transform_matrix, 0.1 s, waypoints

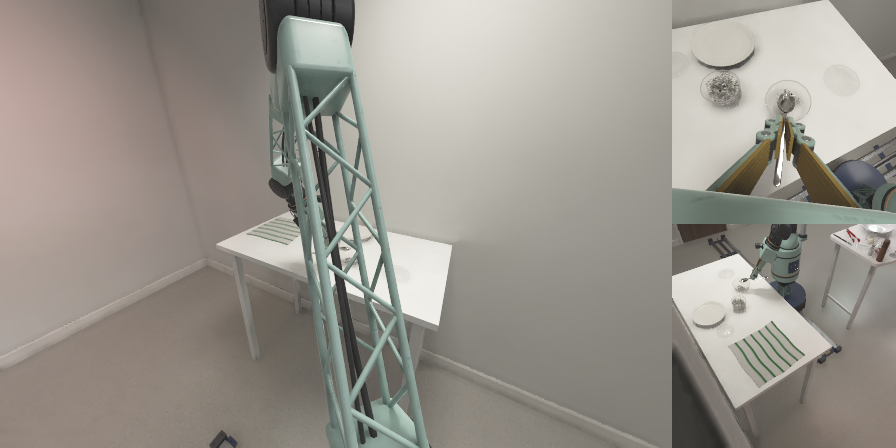R 449 -592 1019, -27 -44 -86, -86 51 0, 6. Base. Camera 25 129 1474, 45 -80 -39, -87 -49 0
matrix: -0.436 -0.860 -0.267 0.449 -0.738 0.511 -0.441 -0.592 0.515 0.005 -0.857 1.019; gripper: 0.006
base: 0.000 0.000 0.000

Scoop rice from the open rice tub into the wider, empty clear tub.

matrix: -0.443 -0.860 -0.254 0.448 -0.741 0.511 -0.435 -0.595 0.504 -0.004 -0.864 1.020; gripper: 0.000
base: 0.001 0.000 0.000
